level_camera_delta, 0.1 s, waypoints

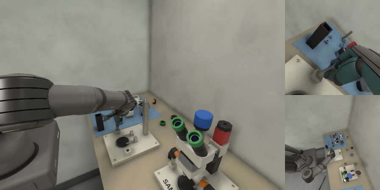R -130 425 545, -3 100 2, -43 -3 90, 0, tips 13 32 103, 13 49 105, 5 37 53. Base. Camera 1284, 0 44 90, 100 1 0

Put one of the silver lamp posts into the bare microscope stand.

R500509498499501500500t506536477i509463474m500500500 B500500500
